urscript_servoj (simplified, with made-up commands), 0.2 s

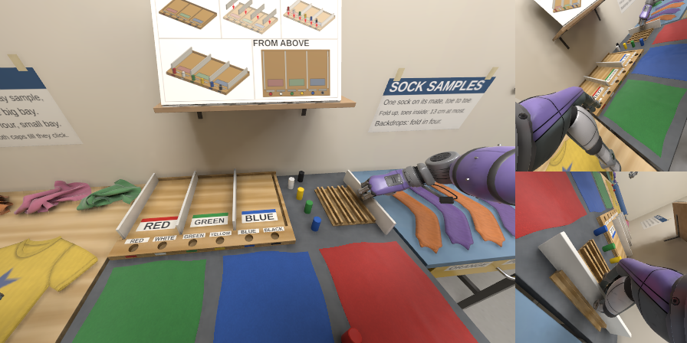R joints 98 95 -101 66 160 -55 -140, 391 -607 50, 46 -19 -87, 39 92 0, 3, tips 15 38 124, 24 56 125, 6 55 125, -10 40 63. L joints 57 100 -25 123 114 -54 -27, 400 300 202, 0 0 -100, -64 77 0, 96, tips 15 12 123, 21 -106 124, 4 -106 125, -13 -107 122. Torso joints 396. Base. Head -28 36. Camera 175 -41 491, 71 -38 -59, -47 -88 0
right: servoj([1.7117, 1.6613, -1.7551, 1.1579, 2.7888, -0.9548, -2.4433])
right: rq_move(247)
right: set_thumb([0.015, 0.038, 0.124])
right: set_index([0.024, 0.056, 0.125])
right: set_middle([0.006, 0.055, 0.125])
right: set_ring([-0.010, 0.040, 0.063])
left: servoj([0.9901, 1.7368, -0.4440, 2.1463, 1.9984, -0.9353, -0.4750])
left: rq_move(0)
left: set_thumb([0.015, 0.012, 0.123])
left: set_index([0.021, -0.106, 0.124])
left: set_middle([0.004, -0.106, 0.125])
left: set_ring([-0.013, -0.107, 0.122])
set_torso([0.396])
set_base([0.000, 0.000, 0.0000])
set_head([-0.4875, 0.6297])

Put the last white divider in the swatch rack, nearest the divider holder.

right: rq_move(255)
right: set_thumb([0.017, 0.057, 0.116])
right: set_index([0.022, 0.046, 0.121])
right: set_middle([0.005, 0.045, 0.120])
right: set_ring([-0.010, 0.040, 0.061])
